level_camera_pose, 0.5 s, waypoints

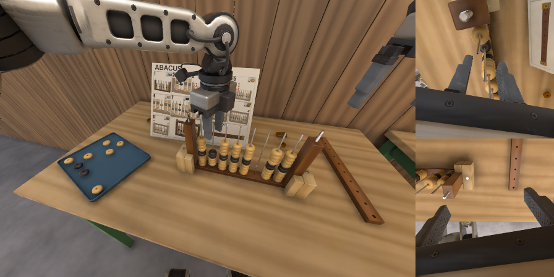R 337 115 239, 0 100 0, 100 0 -2, 110. L 15 231 300, 0 100 0, 63 0 77, 36. Base. Head 1 41. Camera 400, 0 66 76, 100 0 0
R584529310500600500600500498110 L504558325500600500563500577036 B500500500 E500500

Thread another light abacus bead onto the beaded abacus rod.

L494540327
